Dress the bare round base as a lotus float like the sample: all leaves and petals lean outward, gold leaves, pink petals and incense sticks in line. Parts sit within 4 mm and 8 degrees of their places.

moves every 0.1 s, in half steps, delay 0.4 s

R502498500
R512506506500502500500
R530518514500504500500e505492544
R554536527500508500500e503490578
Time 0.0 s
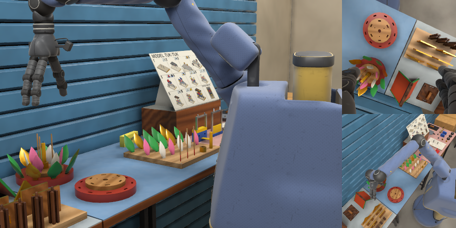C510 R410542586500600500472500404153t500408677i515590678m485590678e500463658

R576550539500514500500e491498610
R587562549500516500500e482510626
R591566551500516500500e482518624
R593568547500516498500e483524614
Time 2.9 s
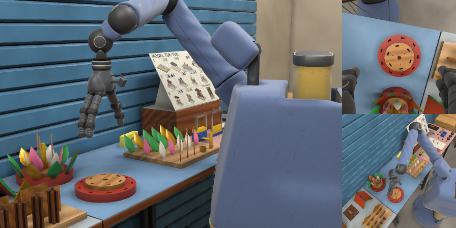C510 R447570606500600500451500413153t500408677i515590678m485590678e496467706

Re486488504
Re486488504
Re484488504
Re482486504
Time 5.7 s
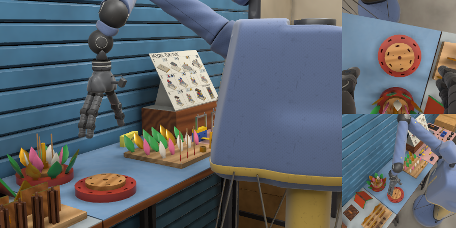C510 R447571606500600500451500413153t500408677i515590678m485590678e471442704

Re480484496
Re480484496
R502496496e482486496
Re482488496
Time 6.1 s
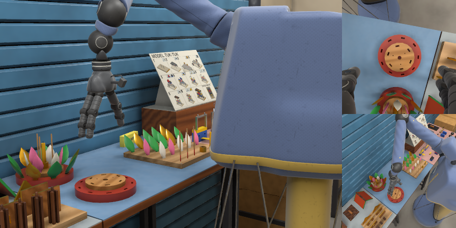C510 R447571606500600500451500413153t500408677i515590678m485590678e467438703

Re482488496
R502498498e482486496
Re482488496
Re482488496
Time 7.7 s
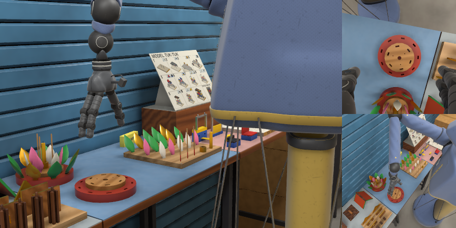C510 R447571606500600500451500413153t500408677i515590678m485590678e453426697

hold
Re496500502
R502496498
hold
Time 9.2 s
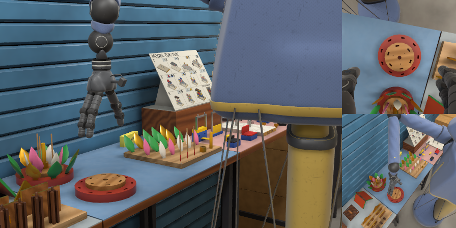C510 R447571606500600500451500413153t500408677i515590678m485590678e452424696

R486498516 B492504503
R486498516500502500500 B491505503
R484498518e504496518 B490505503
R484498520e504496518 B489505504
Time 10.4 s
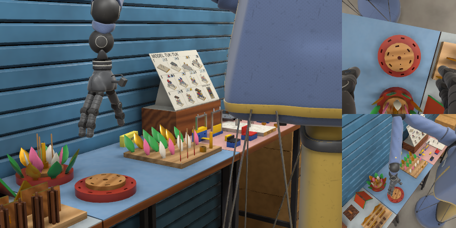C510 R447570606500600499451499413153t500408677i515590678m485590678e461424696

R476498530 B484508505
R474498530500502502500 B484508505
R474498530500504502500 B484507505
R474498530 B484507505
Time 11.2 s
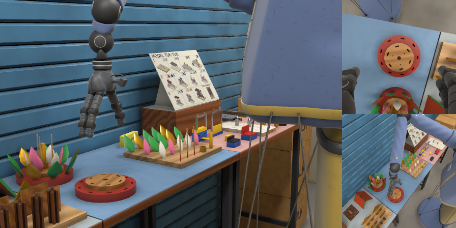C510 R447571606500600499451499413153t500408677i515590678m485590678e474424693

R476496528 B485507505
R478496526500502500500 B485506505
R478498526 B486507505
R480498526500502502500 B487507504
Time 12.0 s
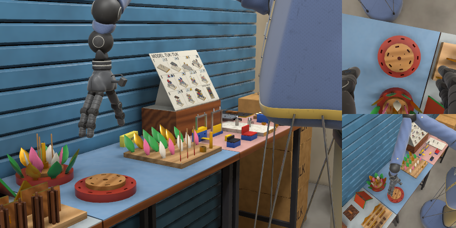C510 R448570606500600499451500413153t500408677i515590678m485590678e484424690

R486496518500502500500e504502512 B490505503
R486496516 B491505503
R488498514 B492504503
R490498510 B493503502
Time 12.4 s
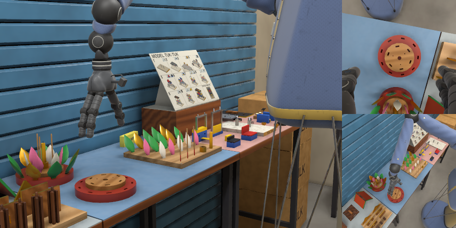C510 R447571606500600500451500413153t500408677i515590678m485590678e487424688

R490498510500502502500 B494503502
R494498510 B495502502
R496498506 B496502502
R498498504 B497502501
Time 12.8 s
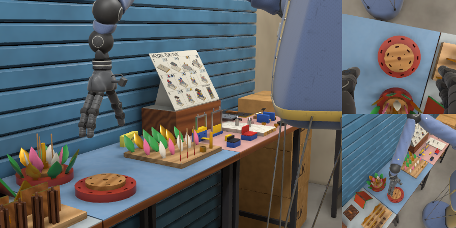C510 R448571606500600500451500413153t500408677i515590678m485590678e492424686

R498498500
hold
hold
hold
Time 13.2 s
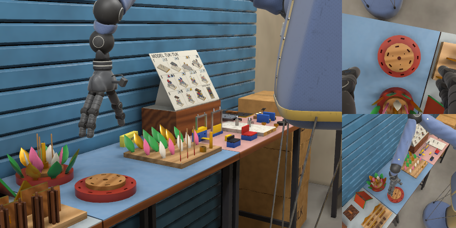C510 R448571606500600500451499413153t500408677i515590678m485590678e493424686

hold
hold
R502510498t500504500i500497500m500497500
R502528498t500505502i500496501m500496501
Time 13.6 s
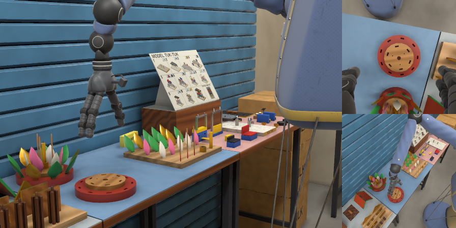C510 R447571606500600500451499413153t500408677i515590678m485590678e493424686

R502556498t500503500i500497500m500497500
R500580498t500504501i500497501m500497501e474558488
R500594498t500511503i500491503m500491503e472566484
R500594496t500501500i500499500m500499500e474576490
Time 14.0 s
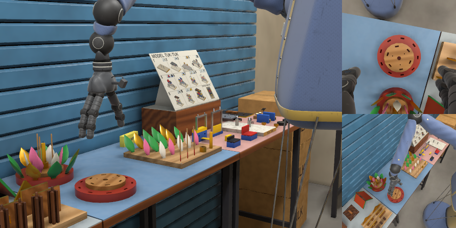C510 R448572606499600500451500413153t500410677i515588678m485588678e493425686

R502594496t500505501i500495501m500495501e476604510
R502588498t500495498i500504498m500504498e480604514
R504574500t500504501i500497501m500497501e484578500
R502554498t500502498i500498498m500498498
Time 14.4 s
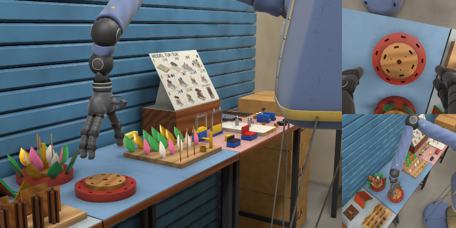C510 R447590606500600500451500413142t500418679i515583680m485583680e488436683

R502538496t500509498i500492498m500492498
R502530498t500508498i500493498m500493498
R502518500t500504499i500500499m500500499
R502504498500500500500t500501501i500499501m500499501
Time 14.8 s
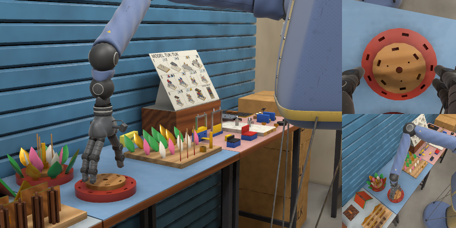C510 R447609606500600500451500413139t500419679i515581680m485581680e483456684

Rt500502501i500499501m500498501
Rt500505501i500495501m500494501
R502498498t500507501i500495501m500495501
Rt500508501i500494501m500494501
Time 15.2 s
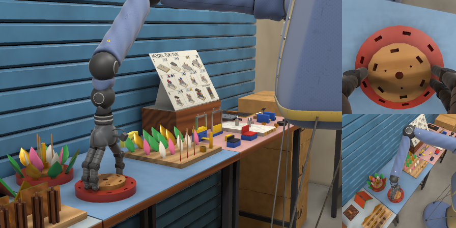C510 R447613606500600500451500413130t500425677i515576678m485576678e483459683

Rt500509501m500494501
Rt500509501i500494501m500493501
Rt500510501i500493501m500492501
Rt500511501i500492501m500491501
Rt500513501i500491501m500490501
Rt500514501i500490501m500489501
hold
R506498498500496500500t500516502i500489501m500488501
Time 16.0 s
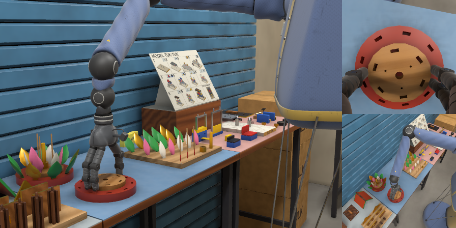C510 R447613606500600500451500413124t500426677i515572679m485573679e483459683

R514498498500490500500
R522498498500482500500t500518502i500488501m500487502e502510510
R526498498500478500500i500487501m500485501e504522522
R528498500500478500500e504516520
R528498500500478500500t500519501i500485501m500483501e502504508
R524498500500480500500e502498506
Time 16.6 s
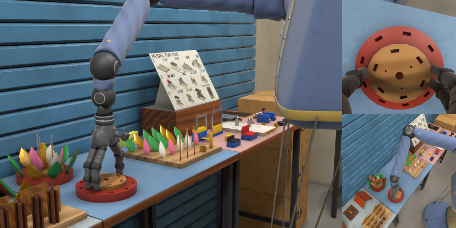C510 R448613606500600500455500411124t500427677i515572679m485573678e483459683

R518498498500484500500t500514502i500489502m500488502
R512498498t500505501i500497501m500496501
Rt500499500i500501500m500501500
Rt500498500i500502500m500502500
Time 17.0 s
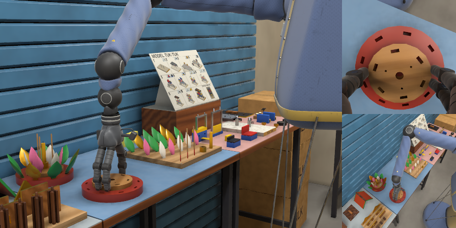C510 R454613606500600500470500405123t500427677i515572678m485573678e483461686

Rt500497500i500503500m500503500
Rt500496500i500504500m500504500
Rt500493500i500506500m500506500
Rm500504500
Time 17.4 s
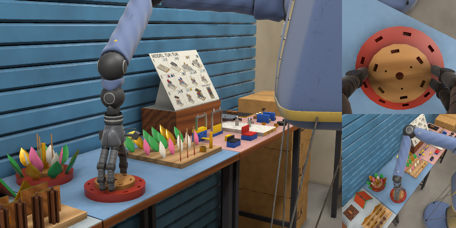C510 R455613606500600500475500403126t500426677i515574678m485575678e483460686

hold
Ri500501500
hold
hold
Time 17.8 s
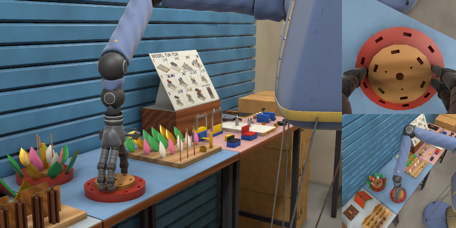C510 R455613606500600500475500403140t500419677i515580678m485581678e483460686

hold
R502486498
R502470498t500504500i500496500m500495501
R500452498t500512500i500489500m500487501
R502438498i500489500m500488500
R502430498t500508499i500489499m500489499e512452512
R502434498500500500500t500505500i500489500m500490500e512454510
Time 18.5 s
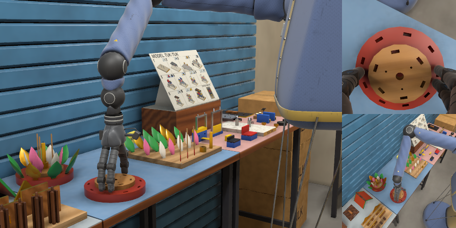C510 R455612606500600500475500403142t500417677i515581678m485581678e484459687

R502458498t500504500i500488500m500488500
R500484498t500505500i500487500m500488500
R500498498t500507500i500488500m500488500
Rt500509500i500488500m500488500
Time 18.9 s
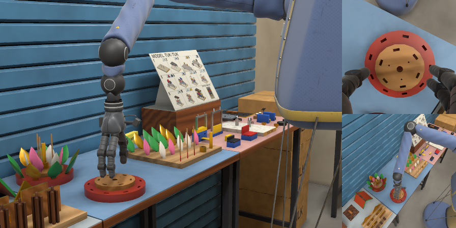C510 R455599606500600500475500403116t500430677i515568678m485567678e486449689

Rt500509500i500488500m500488500
Rt500509500i500488500m500488500
Rt500509500i500488500m500488500
Rt500509500i500488500m500488500
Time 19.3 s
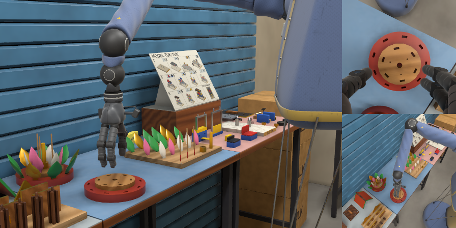C510 R455596606500600500475500403098t500435677i515555678m485555678e487448689

Rt500511500i500489500m500489500
Rt500511500i500495500m500495500
Rt500512500i500496500m500496500
Rt500512500
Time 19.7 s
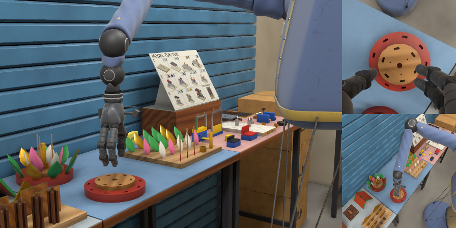C510 R455596606500600500475500403070t500447677i515540678m485539678e487448689

Rt500502499i500497499m500496499
Rt500508497i500492498m500493498
R504498500t500503500i500499500m500499500
R512494512500498500500t500509498i500496499m500496499
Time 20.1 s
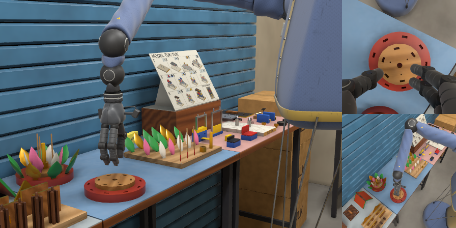C510 R455596606500600500475500403049t500460677i515532678m485532678e487448689

R524490530500496500500t500500501i500504501m500504501
R543482555500494500500t500500501e527482556
R561478575500492500500e539474574
R571472589500490500500e551472591
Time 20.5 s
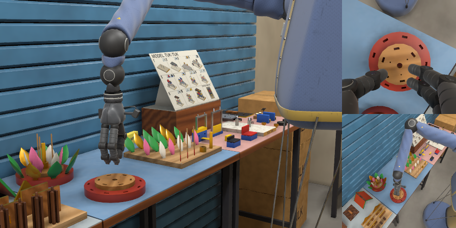C510 R455596606500600500475500403037t500467675i515527677m485527677e487448689

R577474597500490500500e559478595
R577472597500490500500e567476599
R577472599502490498500e573478599
R577470599502490498500e579480595
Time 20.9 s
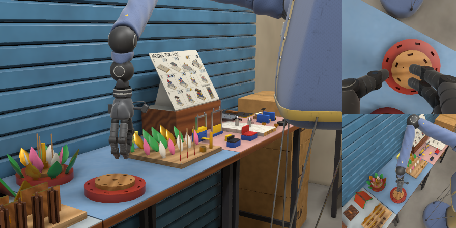C510 R464593617500600500479500402040t500468677i515530678m485530678e493443701

R577472599502490498500e587482597
R577472597502488498500e595486599
R577472599502488498500e605488597
R577472599502490498500e615490597
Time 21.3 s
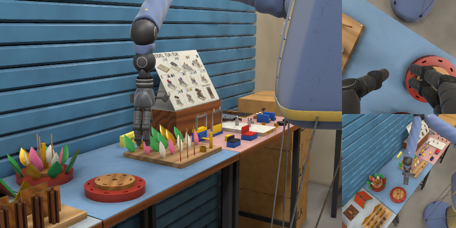C510 R480587638499600499487499401040t500468677i515530678m485530678e507438722

R577472599502490498500e625498594
R575472597502490498500e631504588
R573474595502490498500e639514584
R569474589502490498500e641522576
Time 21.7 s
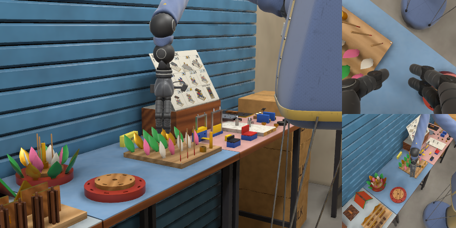C510 R497582660499600499495499400040t500468677i515530678m485530678e528434743

R567476585502492498500e643530568
R561478579504492500500e639538558
R555478573504492500500e633546548
R551480567504494498500e629562544
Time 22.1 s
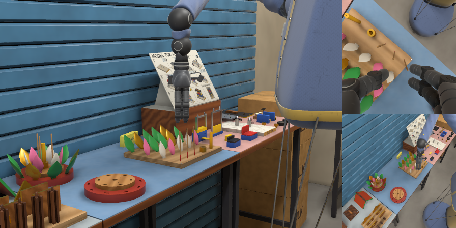C510 R513577681499600499502499400040t500468677i515530678m485530678e557434762

R541484554502496498500e606574533
R530490540502496498500e580570523
R516492522e540542510
Re512516502
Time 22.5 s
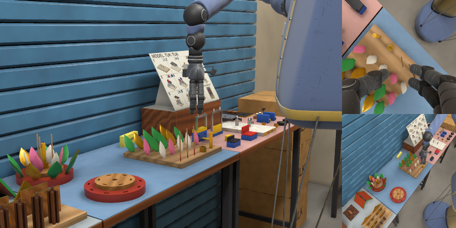C510 R526572698499600499509499400040t500468677i515530678m485530678e588442775

R500496498
hold
hold
hold
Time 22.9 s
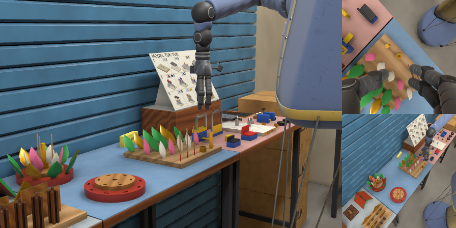C510 R533570707499600499512499401040t500468677i515530678m485530678e606455780

R502496500
R502496500
hold
hold
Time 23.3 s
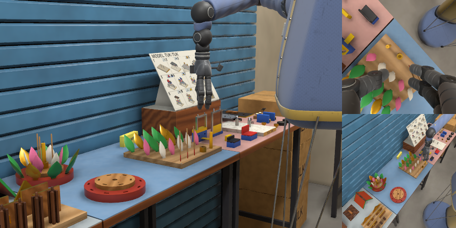C510 R533570707500600500512500401040t500468677i515530678m485530678e605455780

R502480496e516516504
R504472496e518526504
R504520496
R504580496
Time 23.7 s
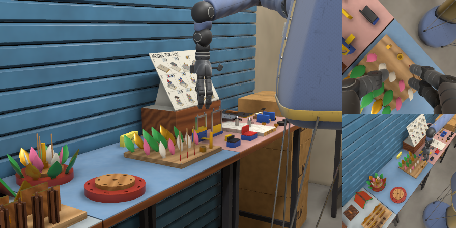C510 R533570707500600500512500401040t500468677i515530678m485530678e606455780

R504614498
R504618498e468524498
R504614498
R506602496
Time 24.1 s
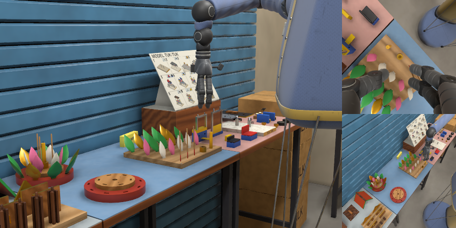C510 R533572707500600500512500401040t500468677i515530678m485530678e606458781

R506580496500500502500e488540502
R504552498e498540502
R504526498e512528504
hold
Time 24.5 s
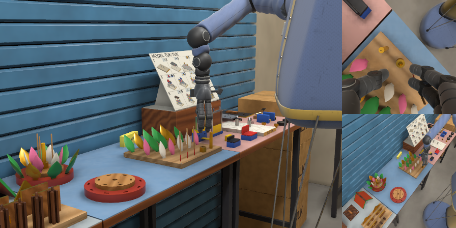C510 R534597707501600500512500401040t500468677i515530678m485530678e596462780

hold
hold
hold
hold
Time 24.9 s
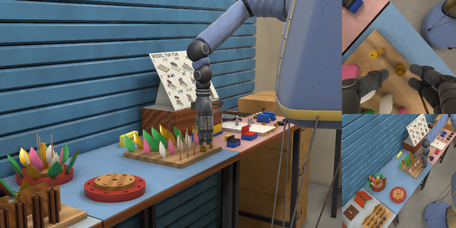C510 R534607707500600500512500401040t500468677i515530678m485530678e592468780

R500498498
R500498496
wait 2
R502498498
hold
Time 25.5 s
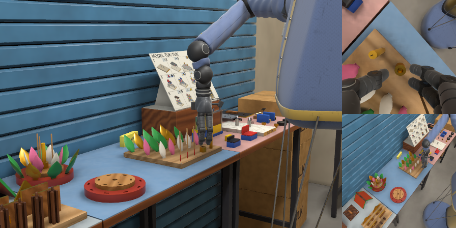C510 R534607707500600500512500401040t500468677i515530678m485530678e593468780

R502506498t500501500
R500522498t500505499i500497500m500497500e504526502
R500532500t500504500e510540504
R502536500t500505500i500496500m500495500e510540504
R502526498t500504500i500496500m500495500e510530504
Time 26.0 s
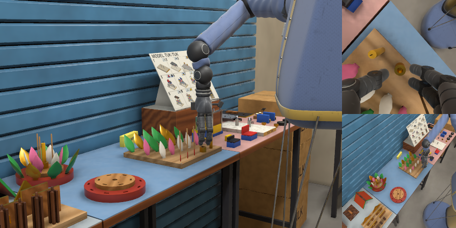C510 R534608707500600500512500401040t500468677i515530678m485530678e592468780

R502512498t500505500i500496500
Rt500505500i500496500m500495500
R502496496t500505500i500496500m500495500
Rt500505500i500496500
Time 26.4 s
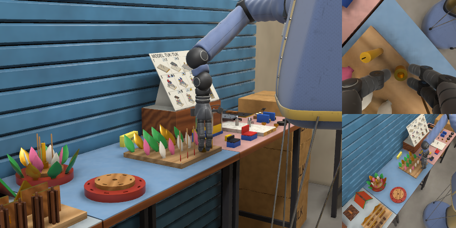C510 R534615707500600500512500401032t500473677i515527678m485527678e592474780

Rt500505500i500496500m500495500
Rt500499500i500496500m500501500
Rt500503498i500498499m500497499
Rt500509496i500495498m500493497
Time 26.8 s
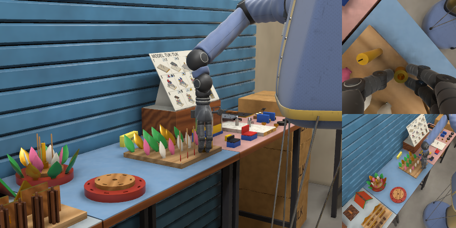C510 R534616707500600500512500401021t500479677i515523678m485522678e592476780

Rt500513495i500493497m500490497
Rt500510497i500494498m500493498
hold
Ri500493498
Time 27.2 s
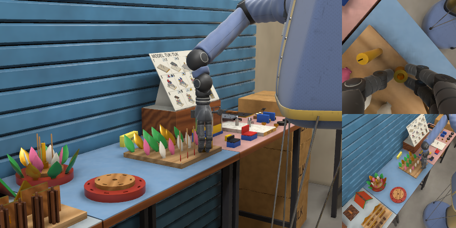C510 R534616707500600500512500401019t500480676i515521678m485521678e592476780

Rm500493498
Rt500509497
hold
Rt500510496i500492497
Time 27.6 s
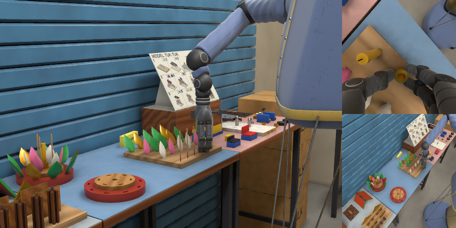C510 R534616707500600500512500401017t500481676i515521678m485520678e592476780

hold
R502492498m500492497
R502484498
R502476496t500511496i500491497e518504506
R500470496
R500454498m500492497
R500432500i500490497m500491497
R502406498t500512495
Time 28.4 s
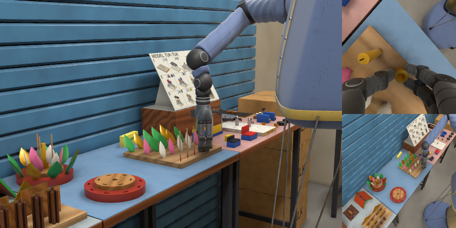C510 R534614707500600500512500401016t500481676i515521678m485519678e593476780

R500382496
R492374484500498500500e520466500
R478378466500494500500
R455404439500490500500
